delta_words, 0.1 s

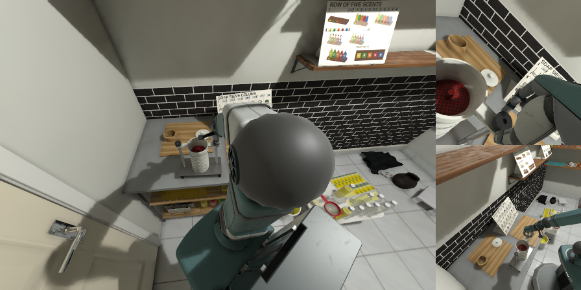R -9 534 495, 0 100 0, -14 0 99, 15, tips 10 26 125, 19 66 125, 6 45 69. Base. Head -39 49. Camera 1598, 0 75 66, 100 0 0

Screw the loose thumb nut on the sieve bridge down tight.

R up 1 tipaway 0 close 15t508507498i496494499m500500499 B500500500
